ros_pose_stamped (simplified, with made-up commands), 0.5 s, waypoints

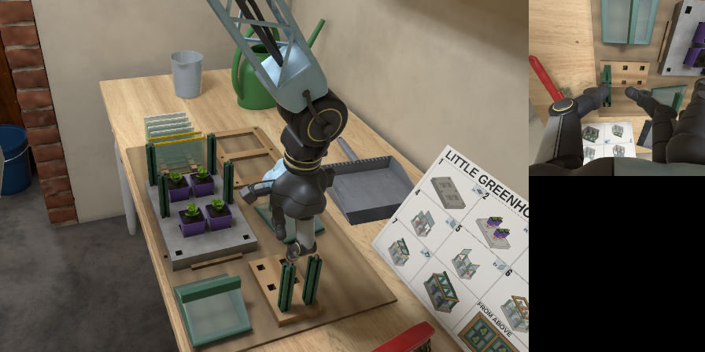R 642 -94 203, 0 8 -100, -2 100 8, 28, tips 0 -27 176, 30 124 157, 0 25 178, -30 124 157. Base. Camera 339 -653 787, 33 75 -57, 93 -36 6
pose: {position: {x: 0.6417, y: -0.0941, z: 0.2031}, orientation: {x: 0.011, y: -0.999, z: -0.038, w: 0.002}}
gripper: {position: 0.0279}
thumb: {thumb_x: 0.0000, thumb_y: -0.0265, thumb_z: 0.1758}
index: {index_x: 0.0303, index_y: 0.1243, index_z: 0.1572}
middle: {middle_x: 0.0000, middle_y: 0.0247, middle_z: 0.1780}
ring: {ring_x: -0.0303, ring_y: 0.1243, ring_z: 0.1568}
base: {forward: 0.0000, left: 0.0000, turn_left: 0.000}

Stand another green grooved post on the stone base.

pose: {position: {x: 0.6427, y: -0.1120, z: 0.1563}, orientation: {x: 0.010, y: -0.999, z: -0.035, w: 0.001}}
thumb: {thumb_x: 0.0000, thumb_y: -0.0264, thumb_z: 0.1759}
index: {index_x: 0.0303, index_y: 0.1244, index_z: 0.1570}
middle: {middle_x: 0.0000, middle_y: 0.0248, middle_z: 0.1779}
ring: {ring_x: -0.0303, ring_y: 0.1237, ring_z: 0.1575}
base: {forward: -0.0001, left: 0.0000, turn_left: 0.000}
